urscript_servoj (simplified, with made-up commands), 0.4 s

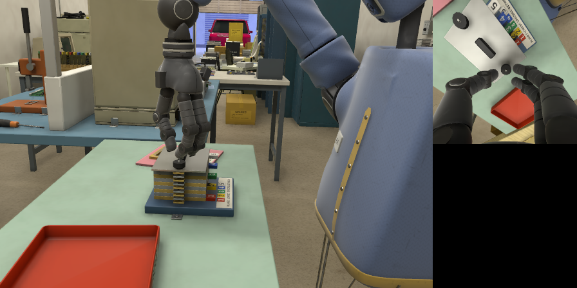R joints 145 13 -113 121 -54 41 68, 527 77 148, 0 0 -100, -68 73 0, 27, tips 0 -25 176, 15 25 177, -15 25 177. Torso joints 463. Base. Camera 455 829 379, -1 -96 -29, -100 0 3
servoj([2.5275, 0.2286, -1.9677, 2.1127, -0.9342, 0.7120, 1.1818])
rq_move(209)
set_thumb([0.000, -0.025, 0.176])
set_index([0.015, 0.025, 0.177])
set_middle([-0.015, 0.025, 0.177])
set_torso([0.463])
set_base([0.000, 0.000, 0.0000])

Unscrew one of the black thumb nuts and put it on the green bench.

servoj([2.4963, 0.2206, -1.9794, 2.1362, -0.9168, 0.6599, 1.2029])
rq_move(208)
set_thumb([0.000, -0.026, 0.176])
set_index([0.015, 0.025, 0.178])
set_middle([-0.015, 0.025, 0.178])
set_base([0.000, 0.000, 0.0001])
